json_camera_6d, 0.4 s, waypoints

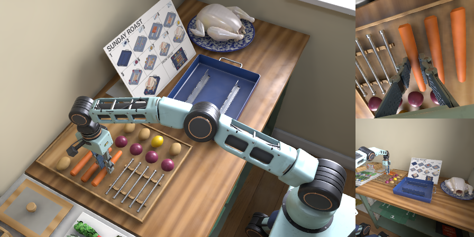R -249 165 1280, 9 67 74, -86 -32 40, 21. Base. Camera 1148, 0 -63 -78
{"arm": {"position": [-0.249, 0.165, 1.280], "rotation": [-0.501, 0.673, -0.544, -0.860, -0.319, 0.398], "gripper": 0.021}, "base": [0.000, 0.000, 0.000]}

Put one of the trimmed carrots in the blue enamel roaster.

{"arm": {"position": [-0.197, 0.106, 1.274], "rotation": [-0.501, 0.673, -0.544, -0.860, -0.319, 0.398], "gripper": 0.017}, "base": [0.000, 0.000, 0.000]}
